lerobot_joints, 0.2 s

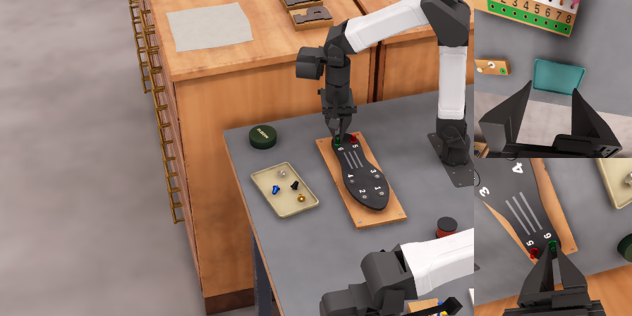R joints -24 5 115 60 90 76, 328 -373 831, 0 0 -100, 99 -17 0, 12. L joints 0 24 78 77 88 2, 396 295 889, 1 -4 -100, -4 100 -4, 75. Camera 725 1032 2048, -8 -75 -66, -99 16 -6
{"right_j1.pos": -24.0, "right_j2.pos": 5.1, "right_j3.pos": 115.4, "right_j4.pos": 59.6, "right_j5.pos": 90.0, "right_j6.pos": 75.9, "right_grip.pos": 15, "left_j1.pos": -0.5, "left_j2.pos": 23.9, "left_j3.pos": 78.4, "left_j4.pos": 77.5, "left_j5.pos": 87.7, "left_j6.pos": 1.9, "left_grip.pos": 100}

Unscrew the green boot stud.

{"right_j1.pos": -22.5, "right_j2.pos": 8.9, "right_j3.pos": 111.1, "right_j4.pos": 60.3, "right_j5.pos": 90.0, "right_j6.pos": 52.1, "right_grip.pos": 2, "left_j1.pos": -0.5, "left_j2.pos": 23.9, "left_j3.pos": 78.4, "left_j4.pos": 77.5, "left_j5.pos": 87.7, "left_j6.pos": 1.9, "left_grip.pos": 100}
